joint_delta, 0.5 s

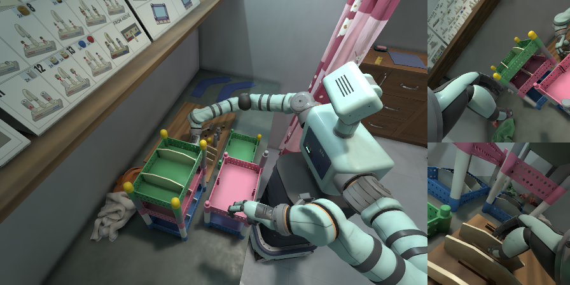R joints 59 51 -42 69 129 -80 -20, 575 -205 64, -20 19 -96, 46 89 8, 16, tips 13 25 104, 20 53 105, 5 54 105. L joints 131 103 -96 121 115 -56 36, 487 258 388, 27 -11 -96, -85 45 -29, 38, tips 12 -14 104, 20 -65 105, 6 -65 105. Torso joints 205. Base. Camera 604 448 935, -10 -64 -76, -99 12 3

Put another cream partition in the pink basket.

R493492500491493506488485t500505500i500489500m500490500 L500500500500500500500501t500500500i500500500m500500500 B500500500
